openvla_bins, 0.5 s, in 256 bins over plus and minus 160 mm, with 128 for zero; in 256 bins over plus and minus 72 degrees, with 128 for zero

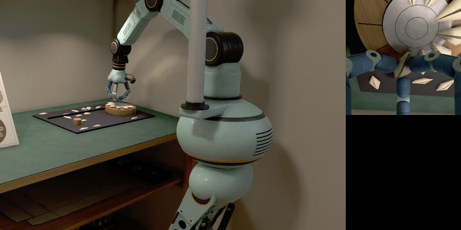R -269 -72 1992, -12 95 30, -90 2 -43, 19, tips 0 -18 132, 14 8 132, -16 9 132. Base. Camera 518, 9 -96 -25

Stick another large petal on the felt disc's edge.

127 138 131 128 129 128 8 128 127 129 128 129 129 127 130 129 128 128 128
